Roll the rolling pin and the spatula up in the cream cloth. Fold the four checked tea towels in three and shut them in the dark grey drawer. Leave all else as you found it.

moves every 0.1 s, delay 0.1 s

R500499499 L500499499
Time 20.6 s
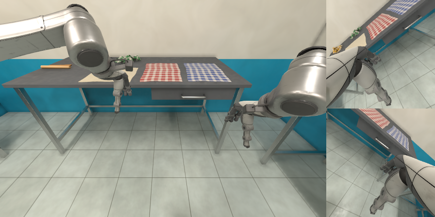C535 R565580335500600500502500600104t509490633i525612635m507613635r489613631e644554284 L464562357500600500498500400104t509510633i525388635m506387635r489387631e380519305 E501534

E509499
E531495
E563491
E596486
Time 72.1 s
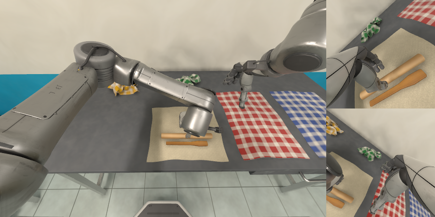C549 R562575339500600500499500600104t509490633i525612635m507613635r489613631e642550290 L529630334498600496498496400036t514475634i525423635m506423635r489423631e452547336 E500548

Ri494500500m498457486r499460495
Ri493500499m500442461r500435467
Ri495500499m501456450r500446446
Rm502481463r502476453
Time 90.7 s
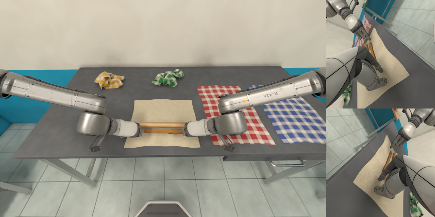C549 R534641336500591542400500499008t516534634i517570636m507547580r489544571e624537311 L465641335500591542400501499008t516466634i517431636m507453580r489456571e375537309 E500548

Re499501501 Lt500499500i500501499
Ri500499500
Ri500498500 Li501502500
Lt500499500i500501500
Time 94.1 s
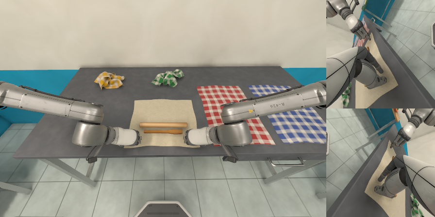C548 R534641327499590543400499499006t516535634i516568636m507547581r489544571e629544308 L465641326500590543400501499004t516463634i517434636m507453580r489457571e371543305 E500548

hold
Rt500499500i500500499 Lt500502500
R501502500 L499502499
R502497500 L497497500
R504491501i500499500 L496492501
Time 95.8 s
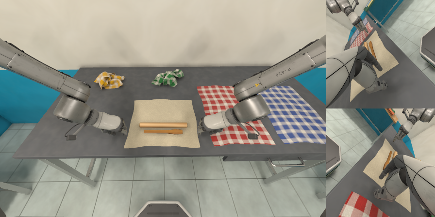C549 R552633333499598519400499499022t514525634i516577635m507548581r489544571e610505313 L447633332501598519400501499020t514475634i516424636m507453580r489457571e389506310 E500548

R518497506492500499500t499495500i499505500e496497500 L482498506492500501500t499504500i500495500e502497500
R515498504493500499500t500498500i500502500e498499501 L486498505494500501500t500501500i500498500e501500501
R509499503494501499500t499495500i500504500e497502503 L493499503496500500500t499504500i500495500
R505500502496501500500t499493500i500506500 L498500500498500500500t499507500i500494500
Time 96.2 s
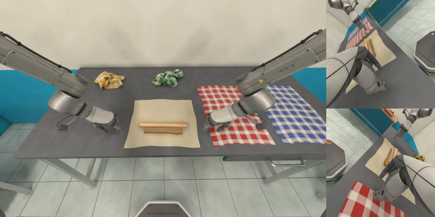C549 R560632336499600507400499499028t514520634i516582635m507548581r489544571e608503312 L439632335500600507400501499026t514479634i516419636m507453580r489457571e390503310 E500548

R502500501498500500500t499490500i500509500 L500500499t499510500i500491500
Rt498489500i500511500 Lt498511500i500490500
Rt498489500i500511500 Lt498511500i500489500
Rt498489500i500511500 Lt498511500i500489500
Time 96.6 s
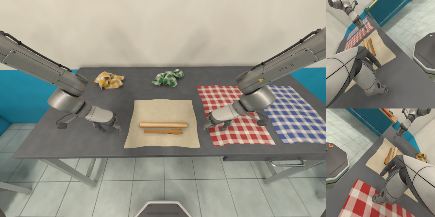C549 R561632336500600502400500499043t512510634i516592636m507548581r489544571e608503313 L439632335501600505400501499041t512488634i516410636m507453580r489457571e391503310 E500548

Rt498490500i500510500 Lt498510500i500489500
Rt498490499i500510499 Lt498510500i500490500
Rt498491499i500509499 Lt498510499i500491499
Lt499508499i500494499
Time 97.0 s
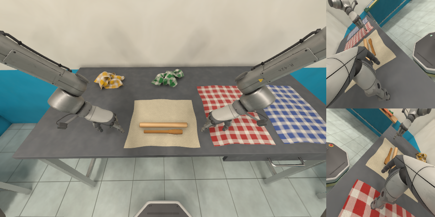C549 R561632336500600502400500499064t510496634i516606635m507548581r489544571e608503313 L439632335500600505400500499063t510503634i516394636m507453580r489457571e391503310 E500548

Li500496499
Rt500499500 Lt501493502i501493497m500500504r500500501
Lt506459505i504481492m499494526r500500514
Lt513422494i508468481m497453553r497481545
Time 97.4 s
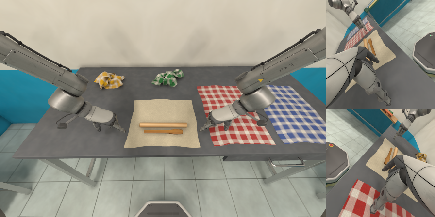C549 R561632336500600502400500499073t509490633i516612634m507548581r489544571e608503313 L439632335500600505400501499072t509508634i516387634m507453581r489457571e391503310 E500548

Lt517408474i510466474m494396533r493430554
Lt515430467i508476478m498395500r493397522
Li505488487m504435476r495410484
Lr498455475
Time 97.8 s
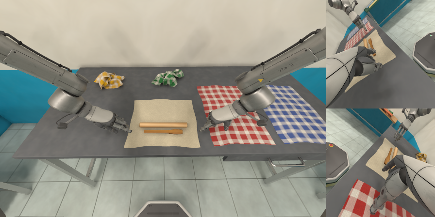C549 R561632336500600502400500499074t509490633i516612634m507548581r489544571e608503313 L439632335500600505400501499042t526412617i527351612m501357628r483389630e391503310 E500548

Lt502493492i501496496m502493493r499486488
Lr500497497
Rt501509502i501506498m500499503 Li500497496
Rt506542505i504515494m499503524r500498513 Li500498497
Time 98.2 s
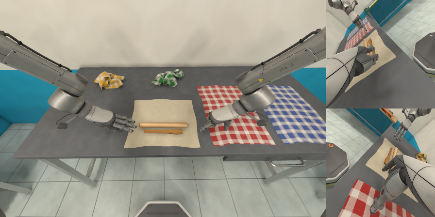C549 R561632336500600502400500499074t509490633i516612634m507548581r489544571e608503313 L439632335500600505400501499040t530396602i529346606m505335611r481344606e391503310 E500548

Rt513577495i508530483m497544553r498516544 Li500500499
Rt517591475i510535474m497602536r494568555
Rt514569467i508524480m500606502r492610518
Rr494591487
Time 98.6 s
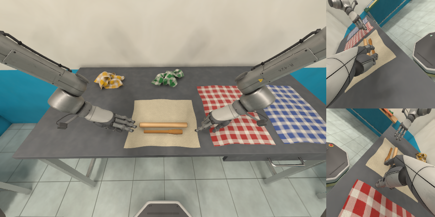C549 R561632336500600502400500499038t521564630i524641619m503596637r487564620e608503313 L439632335500600505400501499040t530396601i529345605m505334610r481344605e391503310 E500548

Rm501520486
Rt501506495i501505495m500509491r500511489
Rt501505495
R500501497500503500500 L500501497499497500500
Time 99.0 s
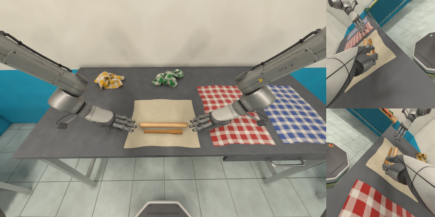C549 R561632336500600502400500499040t529601605i528650610m505662614r481655607e608503313 L439632335500600505400501499040t530396601i529345605m505334610r481344605e391503310 E500548

R500503494500506499500i501503496 L500503494499494501500
R501505491499508499500 L499505491499492501500
R501507489499508499500i501504495 L499506490499491501500
R500508488500508499500i500504495 L499508489498491501500
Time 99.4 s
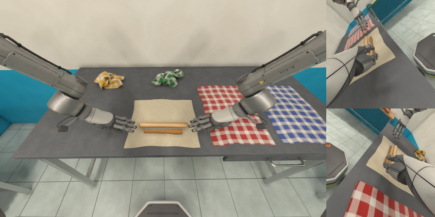C549 R561634334501600502400501507039t530604601i529653608m505666610r481656605e609504312 L439634333499600504400499491040t530396601i529345605m505334610r481344605e390504310 E500548

R501508489500508499500 L499509488498492501500
R501509489499509500500i500502497e507510500 L499509489499492500500e494510501
R501509490499509500500 L500508491499492500500e494510501
R500509492499508499500 L500508493499492501500
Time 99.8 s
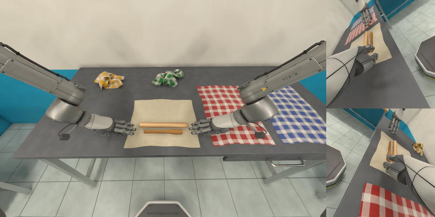C549 R561638330502600500402502519040t530604601i529655605m505666610r481656605e613507311 L438638329498600501402498479040t530396601i529345605m505334610r481344605e386508309 E500548

R500508494500507499500i500502498 L500508494499492501500
R500508496500505500500 L499508496499495500500
R500508498i500502497 L499508498500498500500
R500508499 L500508499
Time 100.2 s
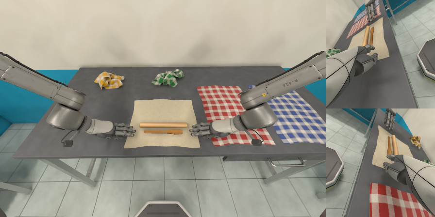C549 R562642328503600499405503530040t530604601i529656604m505666610r481656605e617512310 L438642326497600499405496468040t530396601i529345605m505334610r481344605e383512309 E500548

R500508499i500499500 L500508500
R500507499i500499501 L500507499
R500506499 L500506499
R500506499 L500505499
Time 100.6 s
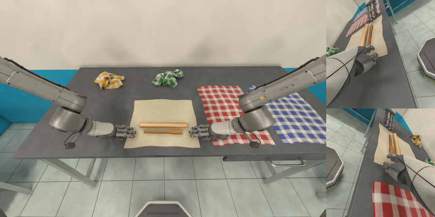C549 R561645327503600499405503530040t530604601i529655604m505666610r481656605e618516311 L438646326496600499405496468040t530396601i529345605m505334610r481344605e382516309 E500548

R500504499 L500504499
R500502499 L500503499
hold
Rm500499501 Lm500502502
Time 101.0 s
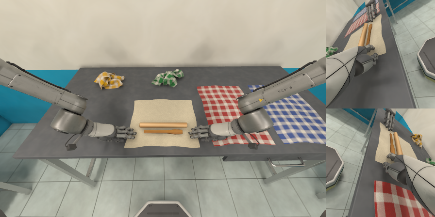C549 R561648327503600499405503530041t530604601i529655604m505667609r481656605e619518312 L438648326497600499405497468040t530396601i529345605m505333608r481344605e381519309 E500548

hold
Rm500498502 Lm500503503
hold
R501500499 Lm500503504
Lm500503504
Rm500498503 Lm500504504
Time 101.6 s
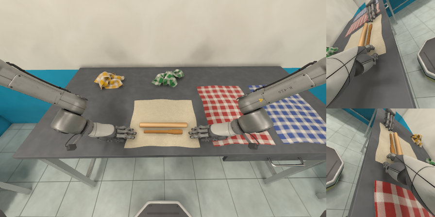C549 R562648328503600499405503530040t530604601i529655604m505666609r481656605e619519311 L438648326497600499405497468040t530396601i529345605m505333608r481344605e381519309 E500548

Lm500504504
Lm500504504
Lm500504505
R500500498 L500500498
R500500496m500497503 L500500496
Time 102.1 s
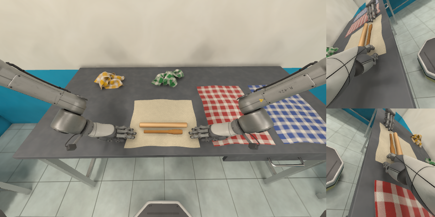C549 R562648328502600500405502530040t530604601i529655604m505666609r481656605e619519311 L438647326497600499405497468040t530396601i529345605m505334609r481344605e380519309 E500548

R500500494 L500500494
R500500493m501497503 L500501493
R500500493 L500501492
R500500493m502497503 L500500492m502504505
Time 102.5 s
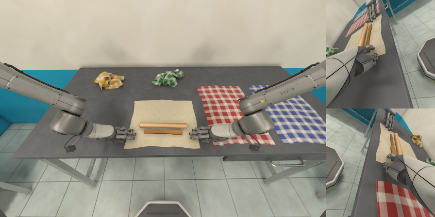C549 R562648326502600500405502530040t530604601i529655604m504666610r481656605e621519310 L438647325497600500405497468040t530396601i529345605m504334609r481344605e379519308 E500548

R500500493 L500500493
R500500493m502497504 L500501493
R500501493 L500501492
R500501493 L500501492
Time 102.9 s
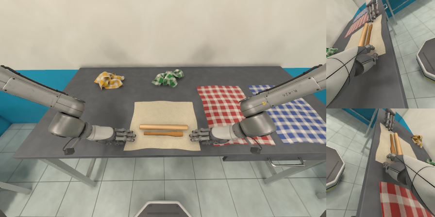C549 R562648323502600500405502530040t530604601i529655604m505666610r481656605e622520309 L438647322497600500405497468040t530396601i529345605m504334610r481344605e378520307 E500548

R500500494 L500501493m502505505
hold
hold
hold
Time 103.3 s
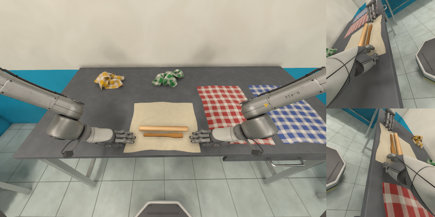C549 R562648321502600500405502530040t530604601i529655604m505666610r481656605e624520308 L438647320498600500405498468040t530396601i529345605m505334610r481344605e376520306 E500548

Rm501496504
R500501498 L500501497
R500501496 L500501495
R500500493 L500501493
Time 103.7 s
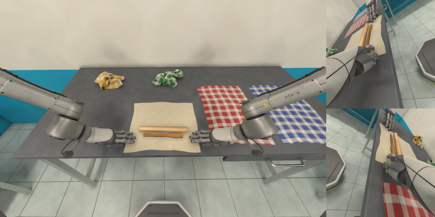C549 R562648321502600500405502530040t530604601i529655604m505666610r481656605e624520308 L438647320498600500405498468040t530396601i529345605m505334610r481344605e376520306 E500548

R500500492 L500501492
R500500493 L500501492
R501501493 L500501492
R501501493 L500501492
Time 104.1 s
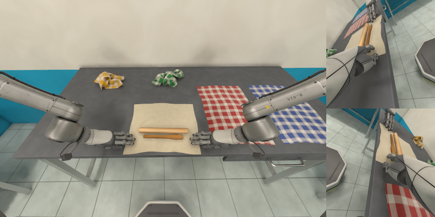C549 R562648319502600500405502530040t530604601i529655604m505666610r481656605e625521307 L438647318498600500405498468040t530396601i529345605m505334610r481344605e375521304 E500548

R500501492 L499501492
R500500492 L499501492
R500500492m501496505 L500501492
R500501493 L500501492
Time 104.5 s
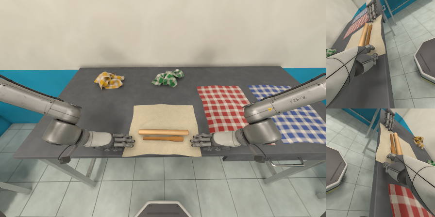C549 R562648316502600500405502530040t530604601i529655604m505666610r481656605e627522305 L438647315498600500405498468040t530396601i529345605m505334610r481344605e373522303 E500548

R500501493 L500501492
R500500493 L500501492
R500500492m502495505 L500501492m502505505
R500501492e501503500 L500501492
